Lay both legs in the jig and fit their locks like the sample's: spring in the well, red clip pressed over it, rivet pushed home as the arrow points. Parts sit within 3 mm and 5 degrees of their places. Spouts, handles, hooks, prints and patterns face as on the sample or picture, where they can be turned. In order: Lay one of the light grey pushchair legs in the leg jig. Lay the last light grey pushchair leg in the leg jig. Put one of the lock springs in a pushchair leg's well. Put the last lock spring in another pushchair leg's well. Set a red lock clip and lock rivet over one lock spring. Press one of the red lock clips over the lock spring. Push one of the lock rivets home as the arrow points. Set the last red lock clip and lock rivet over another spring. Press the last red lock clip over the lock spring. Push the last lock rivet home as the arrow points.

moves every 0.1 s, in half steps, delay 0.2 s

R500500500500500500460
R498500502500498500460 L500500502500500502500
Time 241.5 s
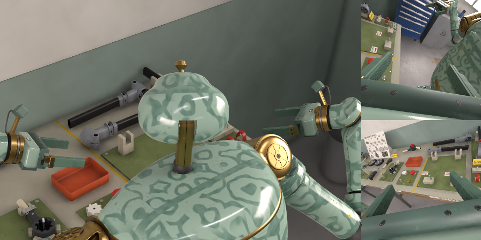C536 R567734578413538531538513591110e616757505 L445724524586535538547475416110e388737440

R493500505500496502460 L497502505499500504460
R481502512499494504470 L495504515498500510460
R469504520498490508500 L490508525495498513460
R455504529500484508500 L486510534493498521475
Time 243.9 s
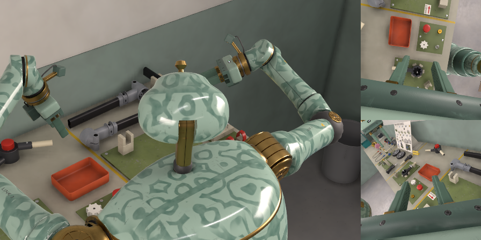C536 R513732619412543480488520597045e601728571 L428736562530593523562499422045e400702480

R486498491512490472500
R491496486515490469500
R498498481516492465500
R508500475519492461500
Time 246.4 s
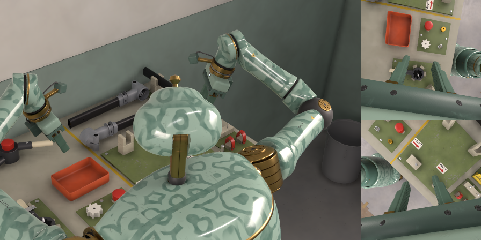C536 R520750608467594494482500598045e596726577 L428752563530593523562499422045e396714480

R500534498e502532502 L500534498e487532503
R500540498e502536502 L500540498e487538503
R500536500e502534502 L500536500e489536504
R500532500e502528502 L500532500e489532504
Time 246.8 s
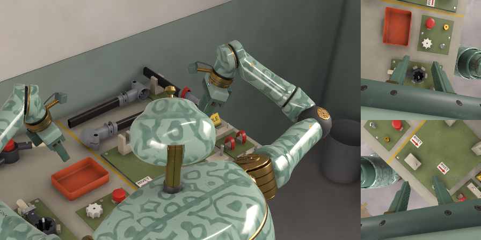C536 R520757608467594494482500598045e597733578 L428759563530593523562499422045e393721481

R500530498e502530502 L500532498e487532503
R501538496e502534502 L500538498e485538505
R500542498e504538501 L500542498e485540505
R502538498e504536501 L502538498e485538505
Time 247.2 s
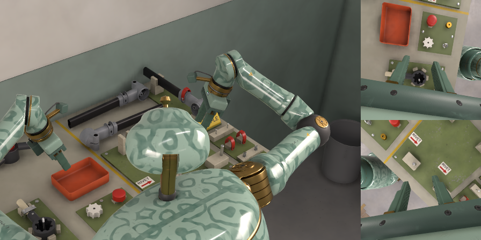C536 R520765608467594494482500598045e597740578 L428767563530593523562499422045e390729482

R503526497e499536504 L503524497e487532505
R503512497e499524504 L501510496
L501500496
L502496498502500502500
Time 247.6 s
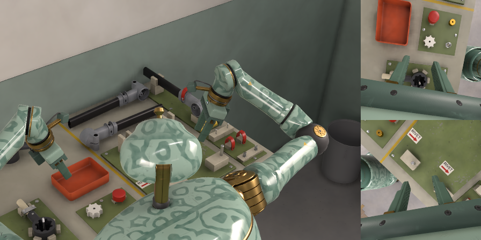C536 R521771608467594494482500598045e598747578 L428773563530593523562499422045e388735483

L502500498
R500502500500498500500 L500502500500500500500
hold
B501498501
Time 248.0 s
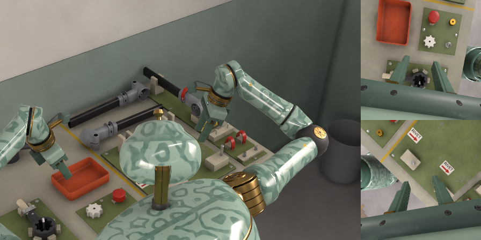C536 R521771608467594494481500598045e598747578 L428772563529593523562500422045e388735483

R500498498 B502492502
B504484504
B507475507
B509466509
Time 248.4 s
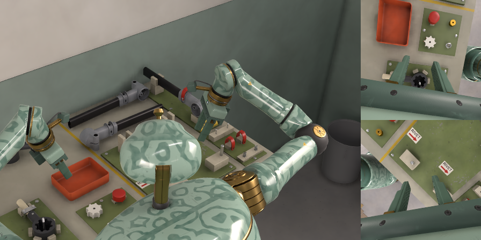C536 R521770610467594494481500598045e599747582 L429772564529593524563500422045e389735484

B511459511
B513452513
L502500500 B515446515
B517440516
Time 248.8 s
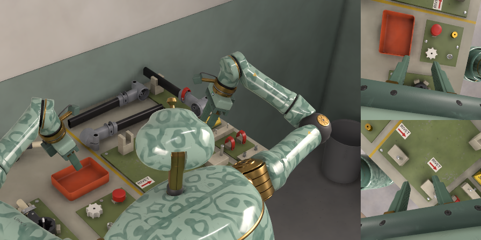C536 R527770624467594493478500597045e605747598 L436772576528593524565500424045e398735495

B518436517
B519433518
B519432518
B519431518
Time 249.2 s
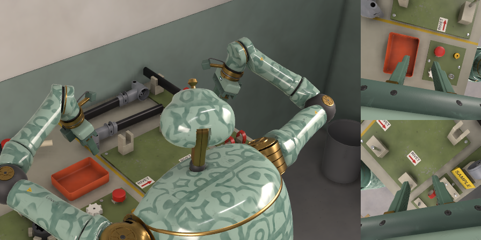C536 R535771651467594490472500596045e613747626 L447773598527593526569500428045e412735512

B519431519
B519433518
B518436517
B517439516
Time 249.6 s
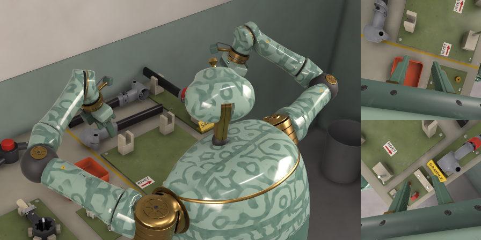C536 R541771677468594489467500594045e620747656 L456773619526593527573500432045e426735531

B516444515
B514449514
B512456512
B510463510
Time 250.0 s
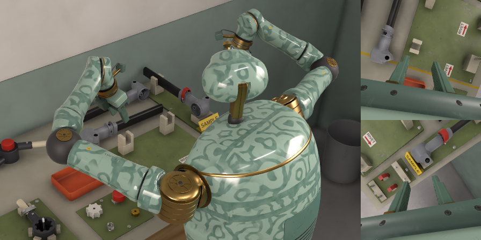C536 R544771696468594487464500593045e625747681 L462773634524593528576500435045e437735548

B508472508
B506480506
B503489503
hold
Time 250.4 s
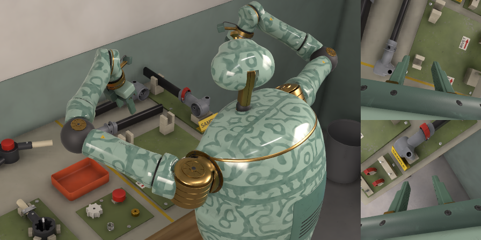C536 R546771707469594487461500592045e627747695 L465773644524593529577500436045e442735557

hold
hold
hold
hold
